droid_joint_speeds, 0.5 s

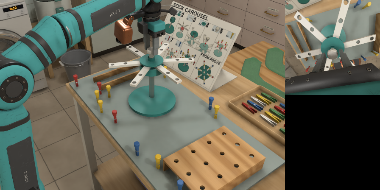R joints -32 2 84 0 93 -165, 586 326 264, 0 0 -100, 30 -95 0, 43. Camera 297 -625 807, 20 77 -61, 96 -27 -3

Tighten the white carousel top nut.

[0.00, 0.00, 0.00, 0.00, 0.00, 0.56, 0.79]
